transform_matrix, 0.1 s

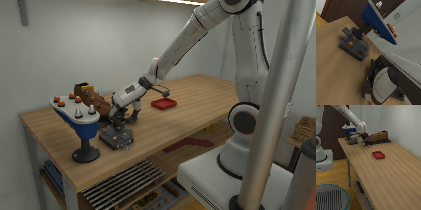R 531 211 4, 26 4 -97, 10 99 7, 8, tips 24 45 155, 25 87 157, 9 62 105, -14 57 94, -31 56 84. Base. Camera -253 597 445, 75 -55 -37, -58 -82 4
matrix: -0.961 0.097 0.257 0.531 0.112 0.993 0.045 0.211 -0.251 0.072 -0.965 0.004; gripper: 0.008; thumb: 0.024 0.045 0.155; index: 0.025 0.087 0.157; middle: 0.009 0.062 0.105; ring: -0.014 0.057 0.094; little: -0.031 0.056 0.084
base: 0.000 0.000 0.000

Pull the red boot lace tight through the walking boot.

matrix: -0.967 0.102 0.234 0.530 0.111 0.993 0.028 0.211 -0.230 0.053 -0.972 -0.002; gripper: 0.007; thumb: 0.024 0.046 0.155; index: 0.025 0.088 0.157; ring: -0.015 0.057 0.095; little: -0.030 0.056 0.084
